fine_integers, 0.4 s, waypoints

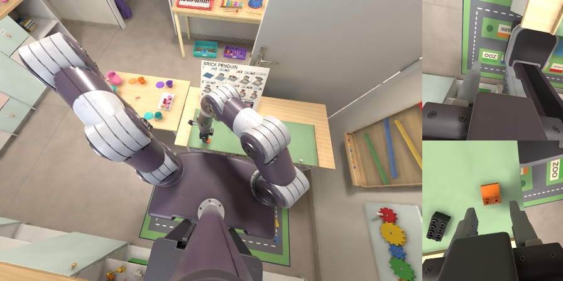R 329 104 72, 0 0 -100, -100 5 0, 50. L 232 392 207, 0 -1 -100, 0 -100 1, 36. Base. Camera -4 21 898, 36 5 -93, 16 -99 1
32879,10364,7224,21635,-22700,-6,4963,23161,39214,20716,31337,-66,-52,3559,0,0,0

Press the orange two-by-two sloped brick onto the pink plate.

32907,10049,7246,21655,-22731,-80,4913,23218,38855,20845,31386,-78,-51,3559,3,-125,-1
